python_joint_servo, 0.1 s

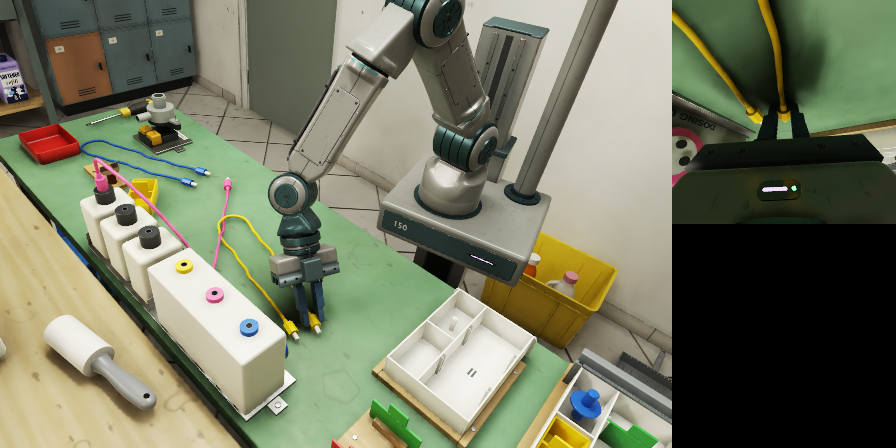R joints 16 34 -8 116 60 40 51, 543 -78 866, 29 41 -86, -83 55 -1, 17. Torso joints 494. Camera 1013 182 1502, -70 -35 -62, -51 86 9
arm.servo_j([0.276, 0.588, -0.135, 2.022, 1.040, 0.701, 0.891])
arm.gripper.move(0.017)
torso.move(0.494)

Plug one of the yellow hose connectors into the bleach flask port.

arm.servo_j([0.264, 0.553, -0.152, 2.024, 1.010, 0.716, 0.925])
arm.gripper.move(0.000)
